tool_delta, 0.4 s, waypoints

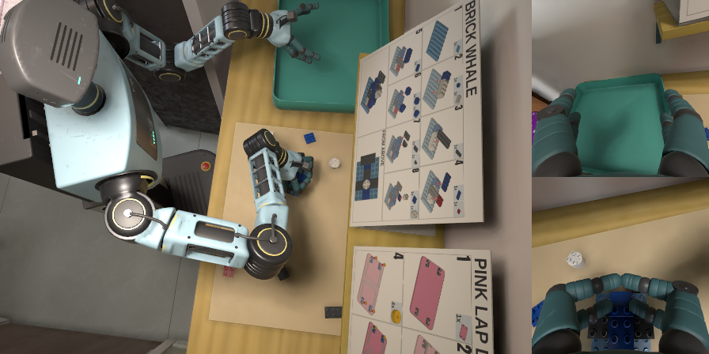R 116 1072 241, 62 74 -25, -37 0 -93, 0, tips 19 -6 108, 19 7 109, -19 19 109, -19 -18 110. L 114 871 596, 87 47 17, 4 28 -96, 112, tips 19 66 131, 19 -66 131, -19 -66 131, -19 66 131. Base. Camera 1147, -1 97 23, 100 1 0

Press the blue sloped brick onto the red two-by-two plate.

R498500502t500502499i500499499m500496498r500504498 L500500500500500500500 B500500500
